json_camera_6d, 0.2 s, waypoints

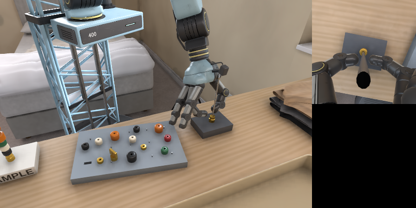R 174 31 688, 23 95 21, -87 30 -39, 21, tips 0 -23 158, 30 122 159, 0 21 160, -30 122 159. Camera 466, -2 -83 -56
{"arm": {"position": [0.174, 0.031, 0.688], "rotation": [0.430, 0.093, -0.898, -0.874, 0.295, -0.387], "gripper": 0.021, "thumb": [0.000, -0.023, 0.158], "index": [0.030, 0.122, 0.159], "middle": [0.000, 0.021, 0.160], "ring": [-0.030, 0.122, 0.159]}}

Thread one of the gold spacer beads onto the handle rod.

{"arm": {"position": [0.147, 0.012, 0.690], "rotation": [0.422, 0.090, -0.902, -0.876, 0.297, -0.380], "gripper": 0.021, "thumb": [0.000, -0.024, 0.158], "index": [0.030, 0.124, 0.158], "middle": [0.000, 0.021, 0.160], "ring": [-0.030, 0.124, 0.158]}}
